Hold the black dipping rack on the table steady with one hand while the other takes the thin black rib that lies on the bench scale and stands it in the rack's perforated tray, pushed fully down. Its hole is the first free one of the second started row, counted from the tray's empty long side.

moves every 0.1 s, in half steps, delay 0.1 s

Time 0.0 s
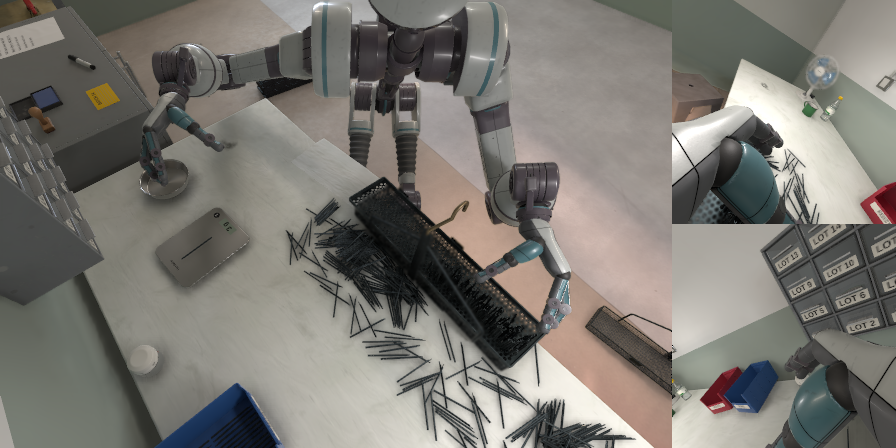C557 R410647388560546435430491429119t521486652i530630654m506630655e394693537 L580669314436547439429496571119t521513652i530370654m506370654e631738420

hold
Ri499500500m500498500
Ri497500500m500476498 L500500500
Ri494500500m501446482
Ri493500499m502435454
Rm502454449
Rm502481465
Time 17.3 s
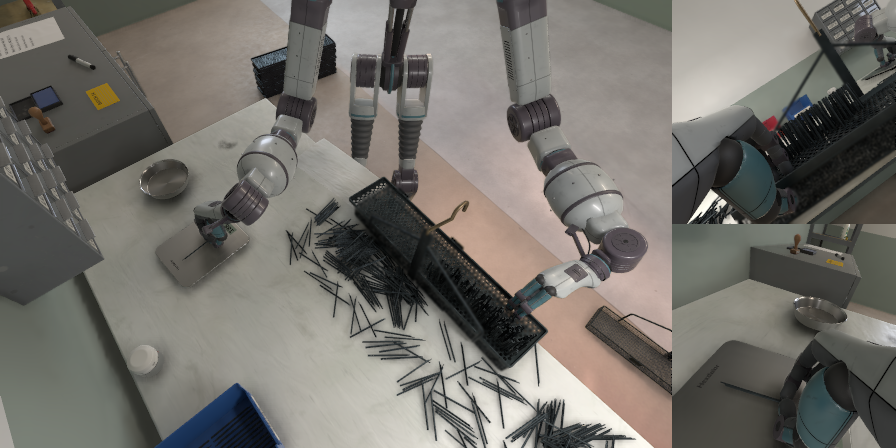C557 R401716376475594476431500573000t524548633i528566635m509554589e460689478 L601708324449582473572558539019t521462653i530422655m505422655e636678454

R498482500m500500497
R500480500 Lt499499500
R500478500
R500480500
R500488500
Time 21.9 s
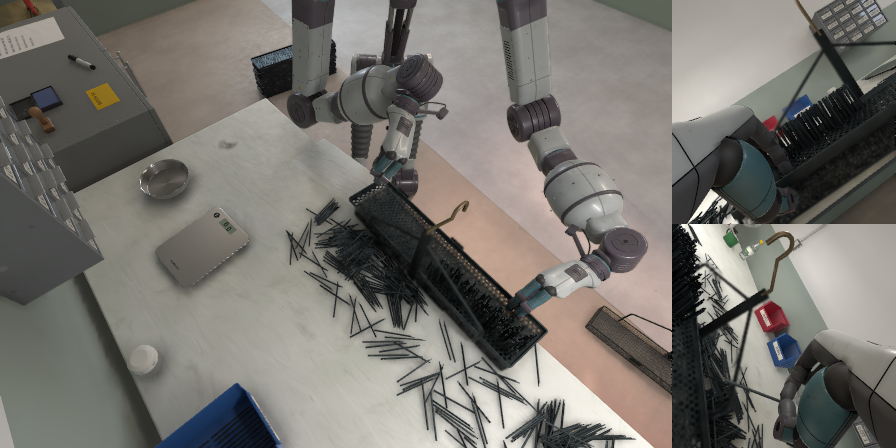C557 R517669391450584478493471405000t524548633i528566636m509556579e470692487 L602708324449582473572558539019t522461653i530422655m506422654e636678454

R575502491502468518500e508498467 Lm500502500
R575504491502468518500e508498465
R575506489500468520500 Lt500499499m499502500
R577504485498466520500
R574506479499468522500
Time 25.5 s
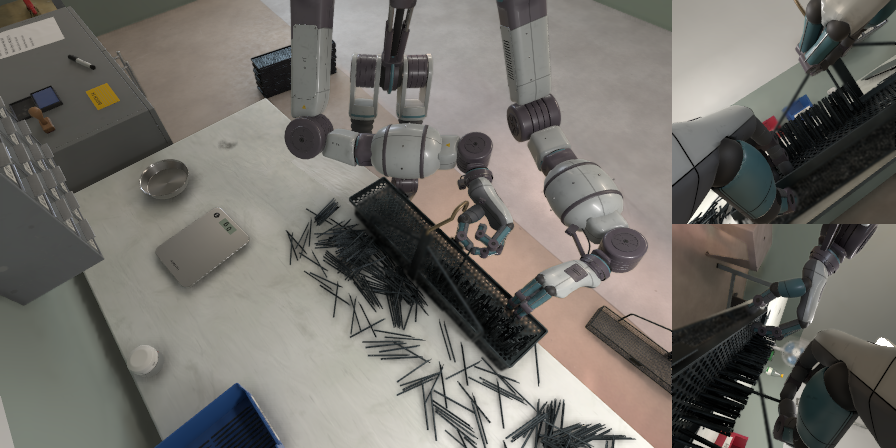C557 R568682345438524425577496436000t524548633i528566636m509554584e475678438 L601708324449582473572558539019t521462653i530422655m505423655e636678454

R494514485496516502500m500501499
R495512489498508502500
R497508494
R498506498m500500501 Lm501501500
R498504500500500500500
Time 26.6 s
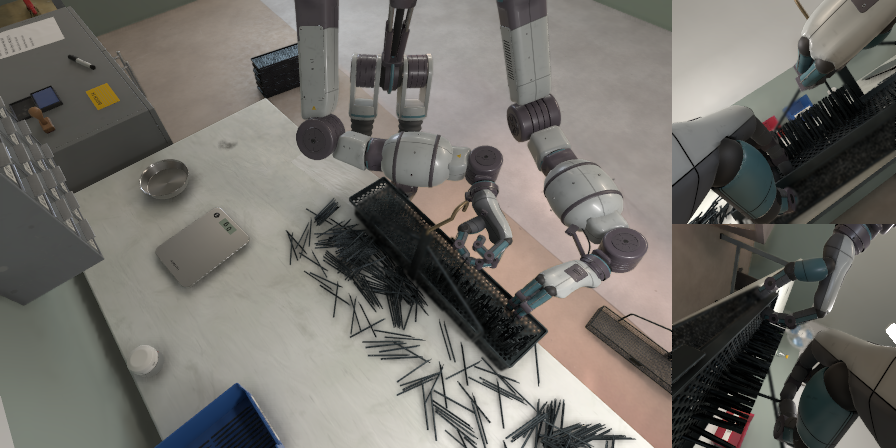C557 R566685341429520432568496427000t524548633i528566636m509555585e482678438 L602708324449582473572558539019t522462653i530422655m506422655e636678454

R504502498
R502504498 Lm499501500
R500506500
R500506500
Lt500498500m500502500
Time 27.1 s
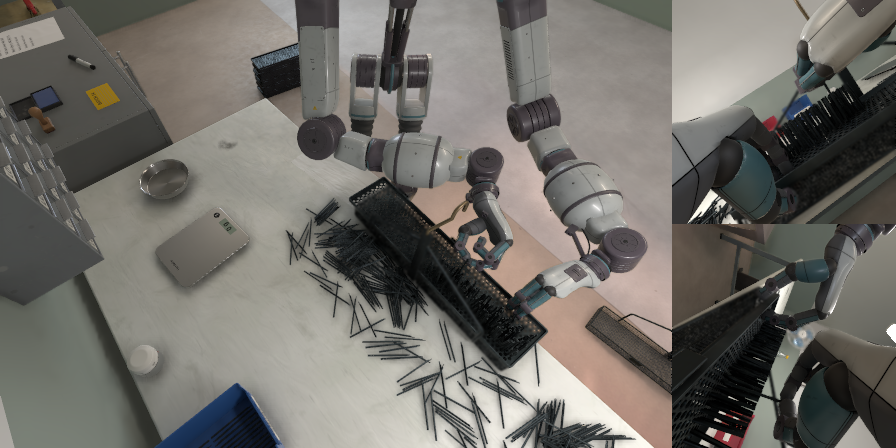C557 R567686341429520432568496427000t524548633i528566636m509555585e482678438 L601708324449582473572558539019t521461653i530422655m505422654e636678454

R500504498
R500504498 L500504498
hold
Lm500502500
Lt500499500
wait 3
R500502498 L500502498
Lm501502500
L500504498
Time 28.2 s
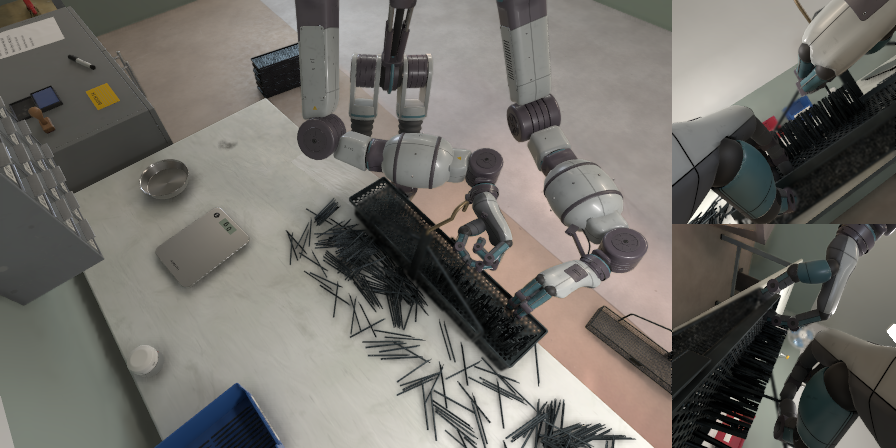C557 R567687341429520432569496427000t524548633i528566636m509555585e482678438 L602708324449582473572558539019t521462653i530422655m506422655e636678454

hold
L498504500m500502500
Rt501504498i501497499
Rt501507496i501494497m500500499
R500502500t501508496i501493497m500500497
Rm500500496
hold
R500504498m500501497
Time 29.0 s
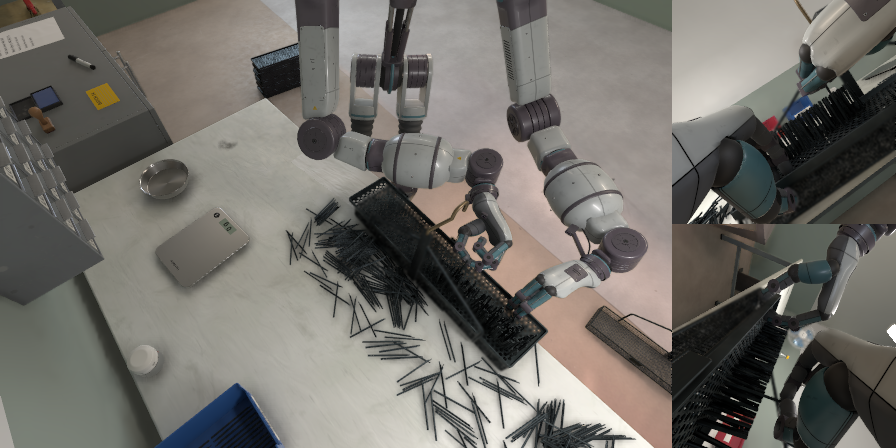C557 R567687341429520432569496427000t524548633i528566636m509555581e482678438 L602708324449582473572558539019t521462653i530422655m506422655e636678454

Lm500502499
R500504498 Lt500498500
R500506500
R500506500
R500508498 Lm499502499
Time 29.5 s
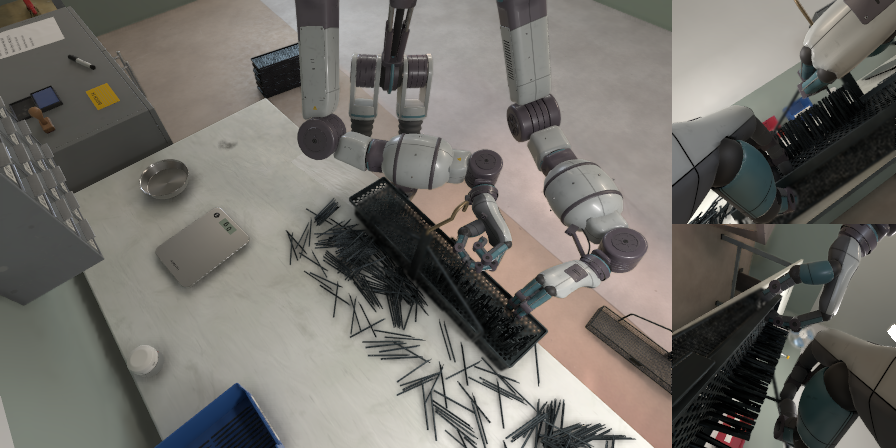C557 R567688341429520432568496427000t524548633i528566636m509556579e482678439 L602708324449582473572558539019t521461654i530422655m506422655e636678454

R498508498 L498502498
R498508498e498498496
R500508500e499498494
R500508498 L500504498m501502500
R500508498 Lm501501500
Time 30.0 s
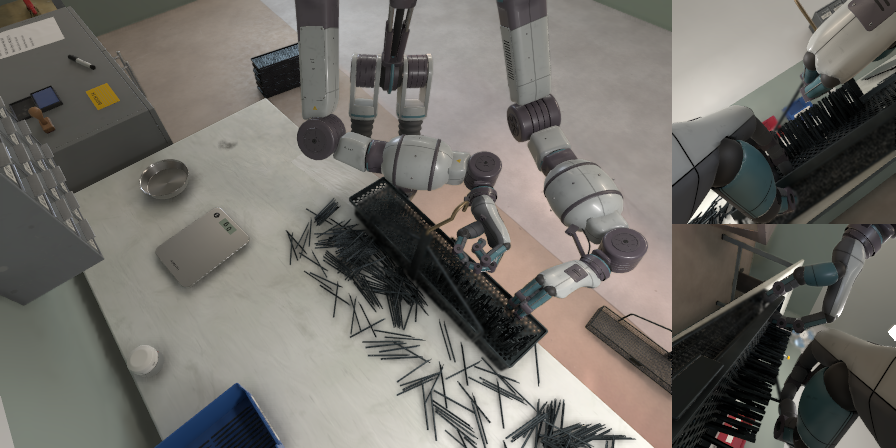C557 R567690341429520432568496427000t524548633i528566636m509556579e482678438 L601708324449582473572557539018t521462654i530422655m505423654e636678454

R498506498 Lt500499499
R500506500
R500506500
L498502500
L498504500
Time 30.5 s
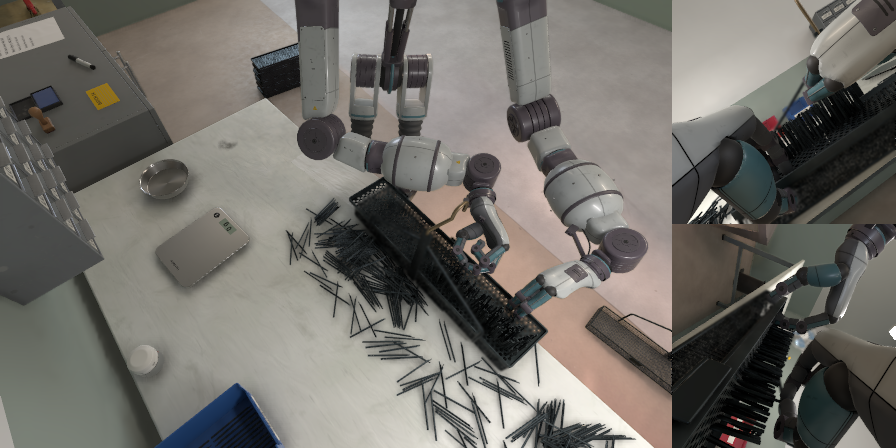C557 R567691341429520432568496427000t524548633i528566636m509556579e482678438 L602708324449582473572558539019t522462653i530422655m506423654e636678454

Lt499498500
hold
R498502498
R498506498
R500508498 Lm500501501
R500510500
R500510500
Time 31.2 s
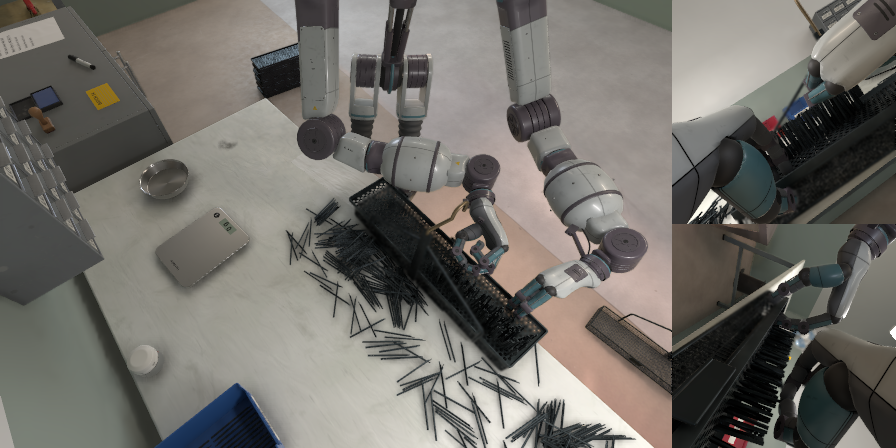C557 R566692341429520432569496427000t524548633i528566636m509556579e482678439 L602708324449582473572558539018t521462653i530422655m506423654e636678454

R498512498
R500512498
R500512498 L498504498
R500510500
R498508498 Lm501500500
